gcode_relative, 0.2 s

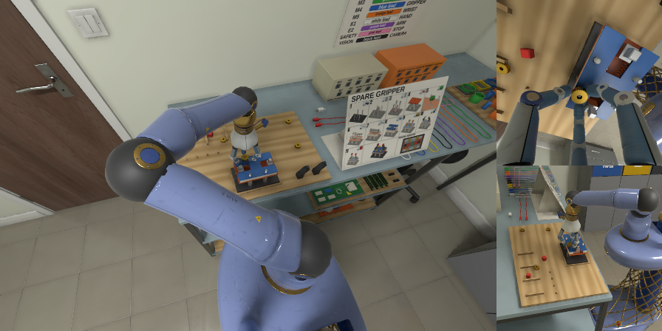R 431 29 112, 0 0 -100, -100 9 0, 28, tips 0 -22 146, 20 11 146, -19 11 146. Base. Head -15 57. Camera 7 133 728, 52 -14 -84, -27 -96 0

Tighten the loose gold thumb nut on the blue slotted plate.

G91 G1 X0.0 Y-0.2 Z3.0 A0.0 B0.0 C18.5 S29.3
M100 (thumb) 0.0 -0.9 0.1
M100 (middle) -1.1 0.1 0.3
